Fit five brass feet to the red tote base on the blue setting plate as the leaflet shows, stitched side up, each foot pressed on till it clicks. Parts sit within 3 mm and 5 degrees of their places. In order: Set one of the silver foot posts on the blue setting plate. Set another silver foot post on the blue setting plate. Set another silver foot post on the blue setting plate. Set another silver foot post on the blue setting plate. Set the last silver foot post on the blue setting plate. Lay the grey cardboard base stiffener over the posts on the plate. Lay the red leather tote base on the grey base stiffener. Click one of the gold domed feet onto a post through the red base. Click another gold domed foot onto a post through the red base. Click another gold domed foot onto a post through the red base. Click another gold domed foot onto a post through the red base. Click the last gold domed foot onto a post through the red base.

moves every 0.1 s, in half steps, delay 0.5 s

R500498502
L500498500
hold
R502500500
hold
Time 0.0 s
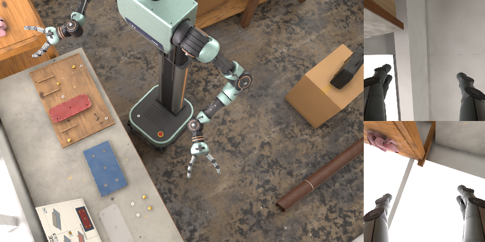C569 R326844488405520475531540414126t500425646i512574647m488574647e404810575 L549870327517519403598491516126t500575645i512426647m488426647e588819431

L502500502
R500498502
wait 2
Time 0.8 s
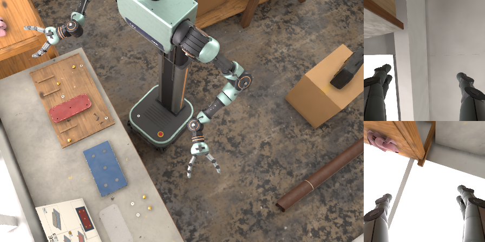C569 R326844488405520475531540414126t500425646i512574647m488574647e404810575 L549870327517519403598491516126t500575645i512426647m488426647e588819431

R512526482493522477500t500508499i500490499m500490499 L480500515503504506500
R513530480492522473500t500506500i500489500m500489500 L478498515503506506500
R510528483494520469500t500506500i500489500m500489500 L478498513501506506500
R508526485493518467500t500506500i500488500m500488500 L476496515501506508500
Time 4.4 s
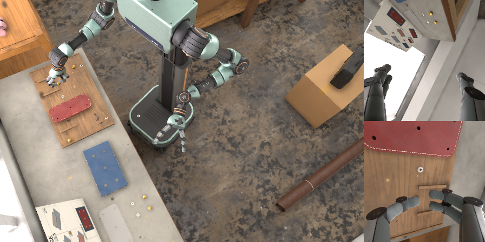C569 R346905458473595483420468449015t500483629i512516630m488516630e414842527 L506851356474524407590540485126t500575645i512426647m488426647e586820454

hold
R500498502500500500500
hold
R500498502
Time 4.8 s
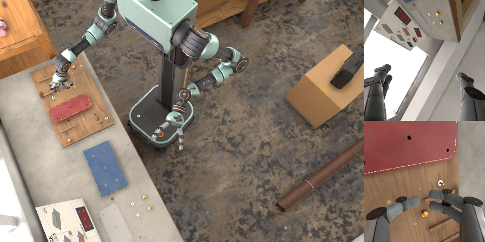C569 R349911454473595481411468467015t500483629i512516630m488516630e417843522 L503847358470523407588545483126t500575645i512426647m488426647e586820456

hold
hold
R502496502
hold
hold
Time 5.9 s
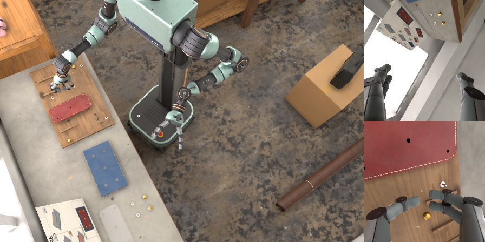C569 R349911453474595481411469468015t500483629i512516630m488516630e417843522 L503846359470523407588545483126t500575645i512426647m488426647e586820457

R441514484503488506500 L500498502
R449522485503490504500
R467520493503494504500
R488510498
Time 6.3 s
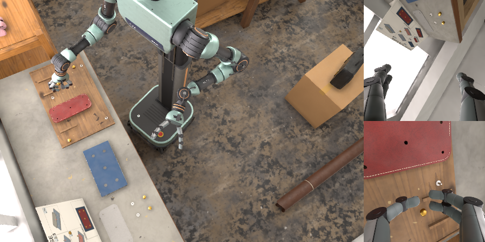C569 R346907453473594481412467466015t500483629i512516630m488516630e415842522 L503846359470523407588545483126t500575645i512426647m488426647e586820457

R498502500500498502500
hold
R502498502
hold
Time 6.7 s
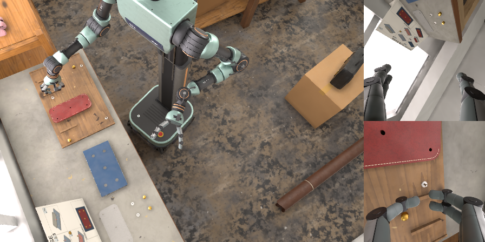C569 R335910450471594481415466459015t500483629i512516630m488516630e408840516 L503846359470523407588545483126t500575645i512426647m488426647e586819457

hold
hold
R502500502
hold
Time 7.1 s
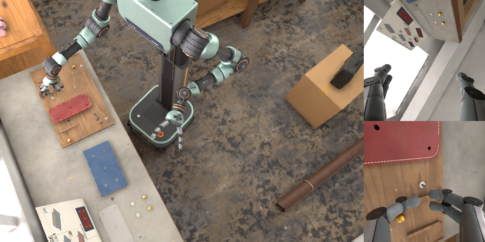C569 R335911450471594481416465459015t500483629i512516630m488516630e408840515 L503846359470523407588545483126t500575645i512426647m488426647e586819457

hold
R500498502
hold
R498500500501500496500
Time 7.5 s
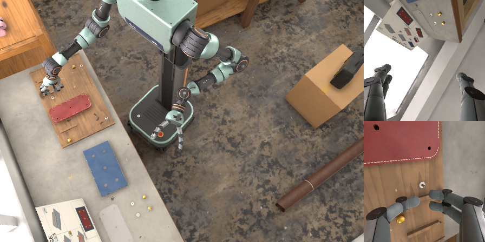C569 R335911450471594481416465459015t500483629i512516630m488516630e408840515 L503846359470523407588545483126t500575645i512426647m488426647e586819457

R497506496507500489500
R495512493512500482500
R492516489515500478500
R490518489517500475500
R492520489517500475500
R495518491515500478500
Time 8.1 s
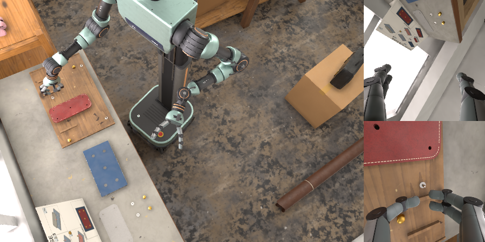C569 R335912449474595483415469458015t500483629i512516630m488516630e406839513 L503846359470523407588545483126t500575645i512426647m488426647e586819457

R497512492511500480500
R500506498508500487500
hold
hold
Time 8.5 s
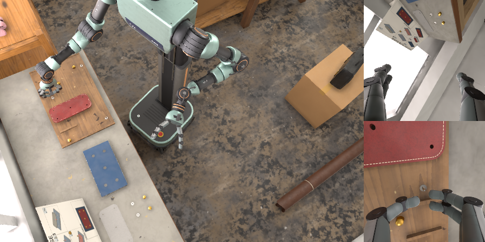C569 R333916448488599492411486456015t500483629i512516630m488516630e397832499 L503846359470523407588545483126t500575645i512426647m488426647e586819457

hold
hold
hold
R508510499
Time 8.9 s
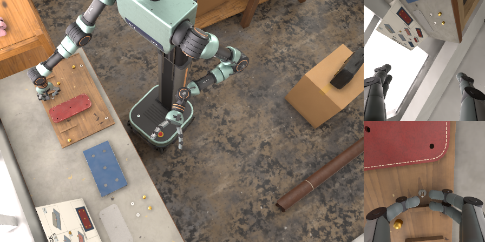C569 R333918446500600500411500455015t500483629i512516630m488516630e389823488 L503846359470523407588545483126t500575645i512426647m488426647e586819457

R512522496
R510524497
R504516499e472446457
R504508501e477456467
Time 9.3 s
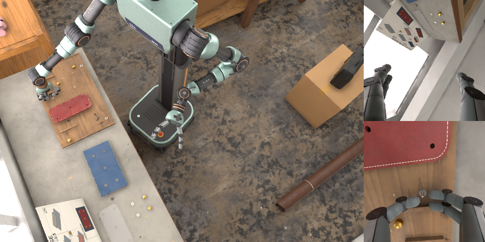C569 R333918446500600500411500455015t500483629i512516630m488516630e390823488 L503846359470523407588545483126t500575645i512426647m488426647e586819457

Ri500501501m500501501
hold
Rt500499502i500501502m500501502
Rt500503502i500498502m500498502
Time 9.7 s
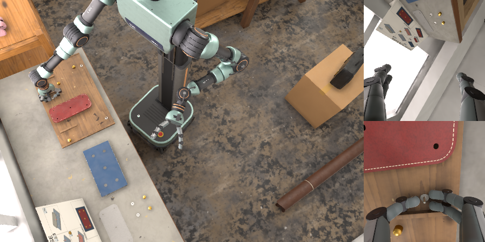C569 R334922446500600500411500455015t500483629i512515630m488515630e386817483 L503846359470523407588545483126t500575645i512426647m488426647e586819457

R504504501t500504501i500496501m500496501e509518509
Re516528516
R506504503t500504500i500495500m500495500
R506504503i500496501m500496501
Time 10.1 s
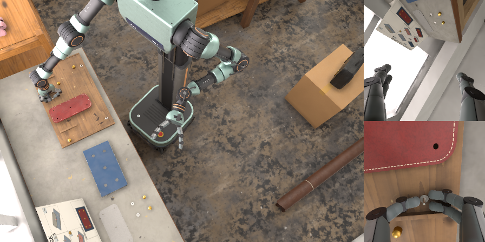C569 R334922445500600500411500455014t500484628i512515629m488515629e385814481 L503846359470523407588545483126t500575645i512426647m488426647e586819457

Rt500503501i500496501m500496501
Rt500498500i500495500m500495500
Rt500498500i500495500m500495500
Rt500501499i500499499m500499499
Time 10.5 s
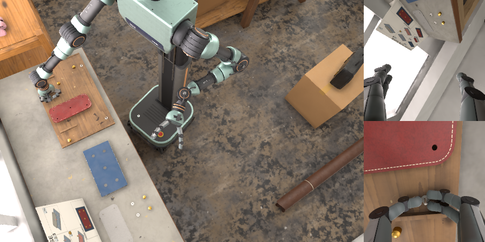C569 R334922445500600500411500455006t500488629i512511630m488511630e387818483 L503846359470523407588545483126t500575645i512426647m488426647e586820457

Rt500504499i500499499m500499499
Rt500505498i500499498m500499498
Ri500498499m500498499
hold
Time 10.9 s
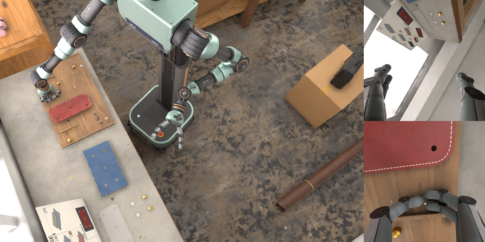C569 R333922445499600500411499455005t500486629i512508631m488508631e387818483 L503846359470523407588545483126t500575645i512426647m488426647e586820457

R505502505
R505492505
R505480505
R503470506499502504500
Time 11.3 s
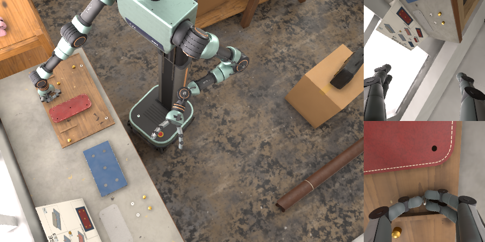C569 R334922445500600500411499455005t500488629i512509630m488509630e387818483 L503846359470523407588545483126t500575645i512426647m488426647e586819457

R505468503493500511500
R507468505490500516500
R507462505485500520500
R509456509481500525500
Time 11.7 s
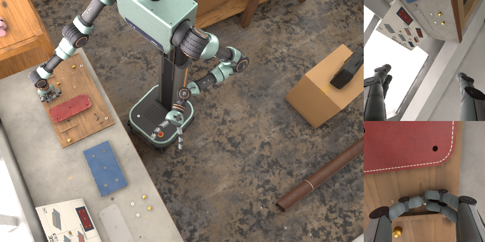C569 R334920445500600500411500455004t500488629i512509631m488509631e390823487 L503846359470523407588545483126t500575645i512426647m488426647e586819457

R521450517482500527500
R532444526481500525500
R538454529486500518500
R536472527493500509500
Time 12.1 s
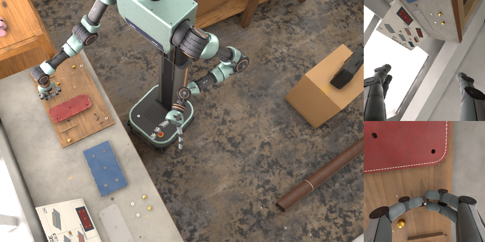C569 R335914445490599494411488456004t500488629i512509631m488509631e398833499 L503846359470523407588545483126t500575645i512426647m488426647e586819457

R525488519
hold
hold
hold
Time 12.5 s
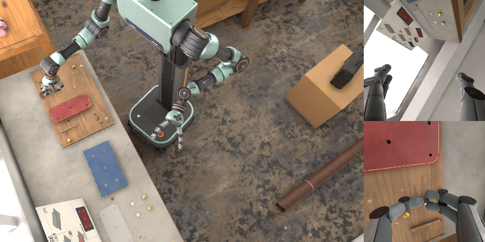C569 R341903450473594481415467459004t500488629i512509631m488509631e410841518 L503846359470523407588545483126t500575645i512426647m488426647e586819457

hold
B500501505
B501503515
R502498502 B502506529
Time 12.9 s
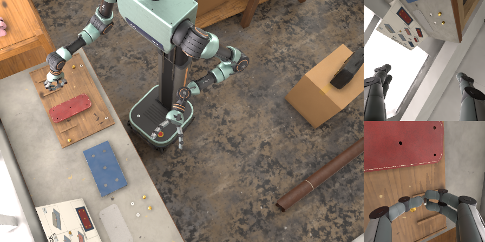C569 R343902452473594481415467459004t500488629i512509631m488509631e412842521 L503846359470523407588545483126t500575645i512426647m488426647e586820457

B503509544
B503511556
B504513566
B504515573
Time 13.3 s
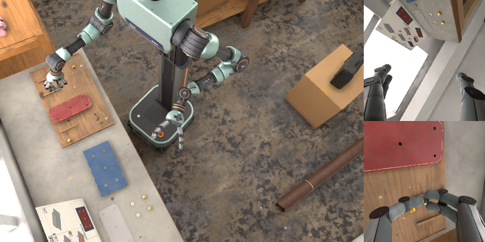C569 R344902449473594481416467457004t500488629i512509631m488509631e412842520 L505846359471523407588545484126t500575645i512426647m488426647e587820458

B504516578
B504516579
B504515577
B504515573
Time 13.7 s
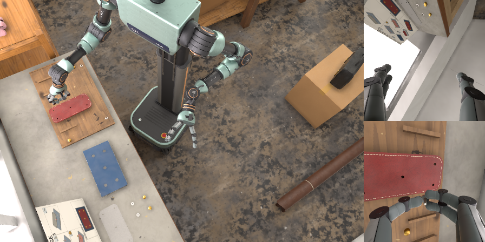C569 R356902419477594476424467443004t500488629i512509631m488509631e411842504 L531846358488523403589545499126t500575645i512426647m488426647e593820468

B503513566
B503512557
B502509546
B502507533
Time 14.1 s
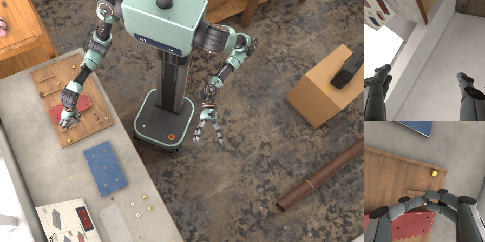C569 R381902385483594472439467428004t500488629i512509631m488509631e415842479 L565846365510523403587545519126t500575645i512426647m488426647e600819485

B501503517
hold
hold
hold
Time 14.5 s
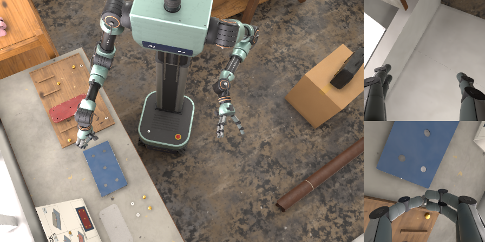C569 R400902367487594470450467420004t500488629i512509631m488509631e421842462 L585846373523523405583545532126t500575645i512426647m488426647e603819499

hold
hold
hold
R500504498506500497500
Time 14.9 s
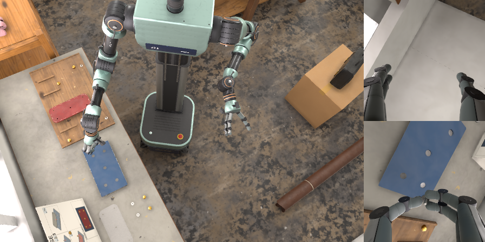C569 R404902363488594469452467419004t500488629i512509631m488509631e423842459 L589846375526523406583545534126t500575645i512426647m488426647e603819502

R497512494513500494500
R496520488521500491500
R496526484529500490500
R496528482531498488500
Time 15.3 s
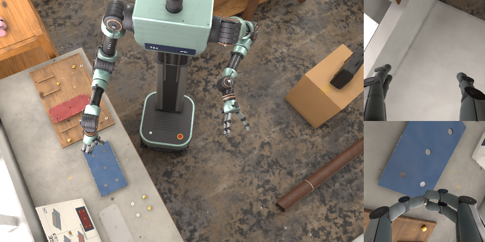C569 R404902363488594469452467419004t500488629i512509631m488509631e423842460 L589846375526523406582545534126t500575645i512426647m488426647e603820502

R498526484529498488500
R498522488521500491500
R499516492514500496500
R500508498
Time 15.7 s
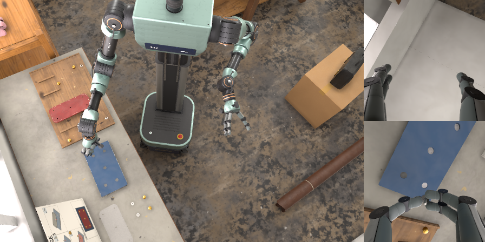C569 R403907361493598483451482415004t500488629i512509631m488509631e423839449 L588846375526523406583545534126t500575645i512426647m488426647e603820502

R500502502502500500500
hold
hold
hold
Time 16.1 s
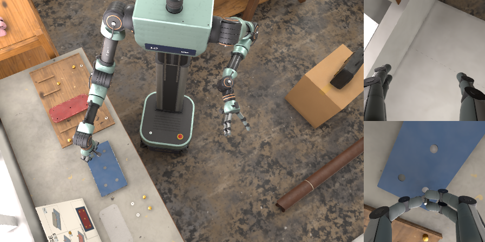C569 R403912358500600499451499413004t500488629i512509631m488509631e423833434 L589846374526523406583545534126t500575645i512426647m488426647e603819502

R498512500
R498526500
R500532502
R500528500
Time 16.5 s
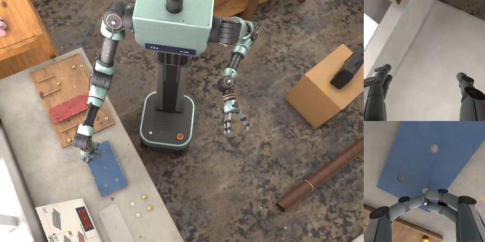C569 R403912358500600500451500413004t500488629i512509631m488509631e423833432 L589846375526523406583545534126t500575645i512426647m488426647e603819502

R500520500
R500514502
hold
hold
hold
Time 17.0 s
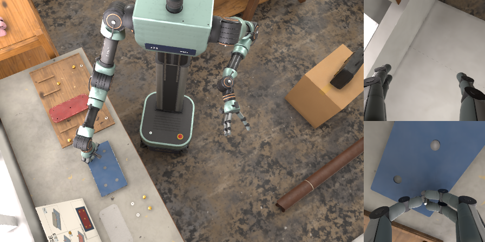C569 R403918358500600500451500413004t500488629i512509631m488509631e424831429 L589846375526523406583545534126t500575645i512426647m488426647e603819502

R501500504
R503500504
hold
hold
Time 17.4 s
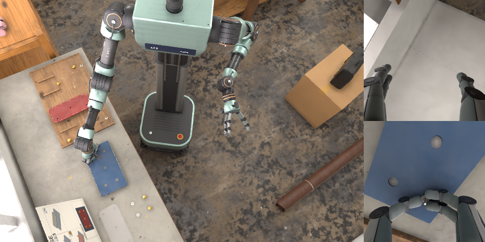C569 R402920358500600500451500413004t500488629i512509631m488509631e424831428 L589846375526523406583545534126t500575645i512426647m488426647e603819502

R501500504
Rt500499499i500502499m500502499
Rt500495501i500507500m500507500
Rt500493501i500508500m500508500
Ri500509501m500508501
Rt500495501i500507501m500507501
hold
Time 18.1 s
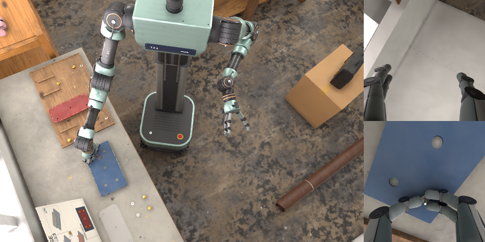C569 R403920358500600500451500413004t500488629i512509631m488509631e424831429 L589846375526523406582545534126t500575645i512426647m488426647e603819502

hold
hold
hold
R500484502
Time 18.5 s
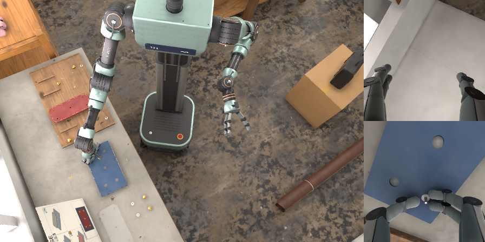C569 R403920359500600500451500413018t500482629i512517630m488517630e424831429 L589846375526523406582545534126t500575645i512426647m488426647e603819502

R500466502
R501450508492504503500t500501500i500499500m500499500
R502442518486506504500i500498500m500498500
R505442534483508506500
R509448553481508507500m500498500
